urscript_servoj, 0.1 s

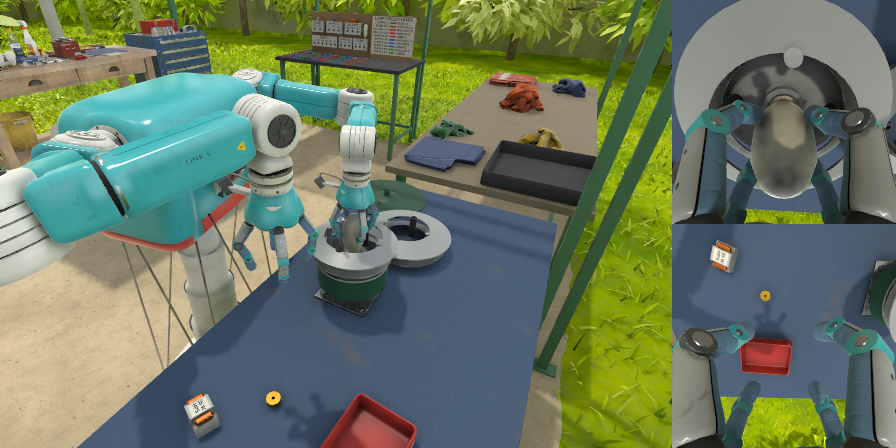R joints 85 75 -61 116 105 -98 26, 401 -287 312, 1 -1 -100, 83 56 0, 69, tips 0 -41 123, 41 0 123, 0 41 123, -41 0 123. L joints 85 22 -69 85 -94 93 -152, 442 7 191, -1 0 -100, -63 78 1, 52, tips 0 32 123, 33 0 124, 0 -33 123, -33 0 123. Torso joints 440. Base. Camera 629 -704 679, -26 80 -54, 95 31 1
servoj([1.4759, 1.3173, -1.0663, 2.0175, 1.8400, -1.7048, 0.4581]) # right
rq_move(115) # right
set_thumb([0.000, -0.041, 0.123]) # right
set_index([0.041, 0.000, 0.123]) # right
set_middle([0.000, 0.041, 0.123]) # right
set_ring([-0.041, 0.000, 0.123]) # right
servoj([1.4922, 0.3925, -1.2084, 1.4910, -1.6423, 1.6238, -2.6563]) # left
rq_move(149) # left
set_thumb([0.000, 0.032, 0.123]) # left
set_index([0.033, 0.000, 0.124]) # left
set_middle([0.000, -0.033, 0.123]) # left
set_ring([-0.033, 0.000, 0.123]) # left
set_torso([0.440])
set_base([0.000, 0.000, 0.0000])

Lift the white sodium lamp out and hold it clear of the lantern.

rq_move(114) # right
set_ring([-0.042, 0.000, 0.123]) # right
servoj([1.4920, 0.3915, -1.2075, 1.4860, -1.6421, 1.6242, -2.6225]) # left
rq_move(153) # left
set_thumb([0.000, 0.032, 0.122]) # left
set_index([0.030, 0.000, 0.123]) # left
set_middle([0.000, -0.031, 0.123]) # left
set_ring([-0.031, 0.000, 0.123]) # left
